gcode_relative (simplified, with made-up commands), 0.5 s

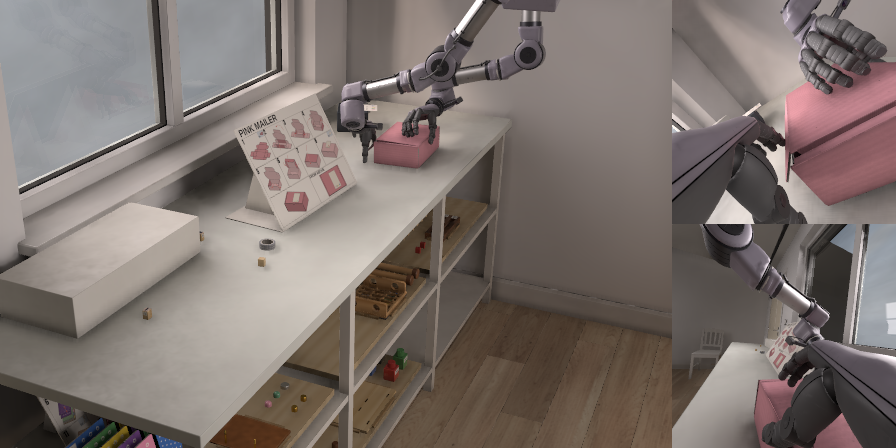R 298 42 867, -14 71 -69, 61 61 50, 57, tips 15 10 125, 24 82 126, 5 83 125, -14 83 122, -36 83 109. L 471 79 813, -3 -25 -97, -9 96 -25, 96, tips 15 12 123, 26 -102 125, 5 -107 125, -16 -106 122, -40 -102 103. Base. Camera -259 2799 1793, 27 -87 -41, -95 -30 1

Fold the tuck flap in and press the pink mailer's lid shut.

T1 G91 G1 X-5.2 Y0.2 Z2.8 A-1.4 B-11.6 C0.2 S53.7
T1 M100 (thumb) 0.0 0.9 -0.8
T2 G91 G1 X15.4 Y-2.3 Z3.1 A3.6 B-2.4 C1.5 S96.0
